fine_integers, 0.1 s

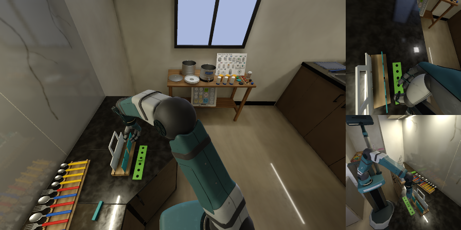R 484 366 207, -36 48 -80, 46 -65 -60, 24, tips 15 27 125, 24 66 125, 6 66 125. Base. Camera 22 165 820, 72 -7 -69, -10 -100 0
48378,36624,20696,-23990,-7658,2781,2354,1485,2746,12458,2372,6602,12534,603,6598,12542,0,0,0

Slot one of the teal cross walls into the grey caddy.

49896,36041,18477,-24580,-5667,2764,2394,1472,2751,12461,2395,6590,12553,601,6617,12550,8,0,-3
